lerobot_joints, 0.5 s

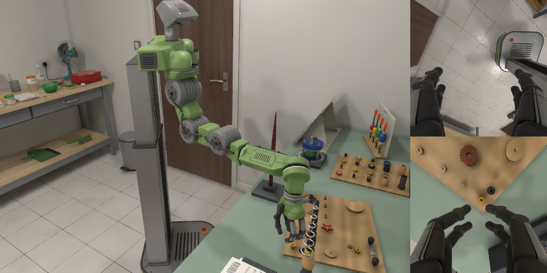R joints 49 24 56 16 40 -119 61, 442 -609 80, -1 1 -100, 35 -94 -1, 26, tips 19 -21 147, 18 21 147, -18 21 147, -18 -21 147. L joints 99 -60 96 77 117 151 108, 37 471 124, 0 0 -100, 0 -100 0, 126, tips 18 74 147, 18 -74 147, -18 -74 147, -18 74 147. Torso joints 696. Base. Camera 163 -1415 820, 0 91 -41, 100 -2 -3
{"right_j1.pos": 48.7, "right_j2.pos": 24.5, "right_j3.pos": 55.9, "right_j4.pos": 15.5, "right_j5.pos": 40.2, "right_j6.pos": -118.7, "right_j7.pos": 61.3, "right_grip.pos": 20, "right_thumb_x.pos": 18.7, "right_thumb_y.pos": -21.0, "right_thumb_z.pos": 146.9, "right_index_x.pos": 18.4, "right_index_y.pos": 20.6, "right_index_z.pos": 146.8, "right_middle_x.pos": -18.4, "right_middle_y.pos": 20.6, "right_middle_z.pos": 146.8, "right_ring_x.pos": -18.4, "right_ring_y.pos": -20.8, "right_ring_z.pos": 146.7, "left_j1.pos": 99.1, "left_j2.pos": -59.6, "left_j3.pos": 96.5, "left_j4.pos": 77.0, "left_j5.pos": 117.3, "left_j6.pos": 151.0, "left_j7.pos": 108.1, "left_grip.pos": 100, "left_thumb_x.pos": 18.4, "left_thumb_y.pos": 74.0, "left_thumb_z.pos": 146.6, "left_index_x.pos": 18.4, "left_index_y.pos": -74.1, "left_index_z.pos": 146.5, "left_middle_x.pos": -18.4, "left_middle_y.pos": -74.1, "left_middle_z.pos": 146.5, "left_ring_x.pos": -18.4, "left_ring_y.pos": 74.1, "left_ring_z.pos": 146.5, "t1.pos": 696.4, "forward.pos": 0.0, "left.pos": 0.0, "turn_left.pos": 0.0}

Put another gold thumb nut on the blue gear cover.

{"right_j1.pos": 48.8, "right_j2.pos": 26.6, "right_j3.pos": 51.0, "right_j4.pos": 15.9, "right_j5.pos": 38.1, "right_j6.pos": -114.6, "right_j7.pos": 64.9, "right_grip.pos": 21, "right_thumb_x.pos": 18.7, "right_thumb_y.pos": -21.1, "right_thumb_z.pos": 147.2, "right_index_x.pos": 18.4, "right_index_y.pos": 21.0, "right_index_z.pos": 147.1, "right_middle_x.pos": -18.4, "right_middle_y.pos": 20.7, "right_middle_z.pos": 146.8, "right_ring_x.pos": -18.4, "right_ring_y.pos": -20.8, "right_ring_z.pos": 146.2, "left_j1.pos": 99.2, "left_j2.pos": -59.6, "left_j3.pos": 96.3, "left_j4.pos": 77.0, "left_j5.pos": 117.6, "left_j6.pos": 150.6, "left_j7.pos": 108.5, "left_grip.pos": 100, "left_thumb_x.pos": 18.4, "left_thumb_y.pos": 74.0, "left_thumb_z.pos": 146.6, "left_index_x.pos": 18.4, "left_index_y.pos": -74.1, "left_index_z.pos": 146.5, "left_middle_x.pos": -18.4, "left_middle_y.pos": -74.1, "left_middle_z.pos": 146.5, "left_ring_x.pos": -18.4, "left_ring_y.pos": 74.1, "left_ring_z.pos": 146.5, "t1.pos": 697.8, "forward.pos": -0.1, "left.pos": 0.1, "turn_left.pos": 0.0}
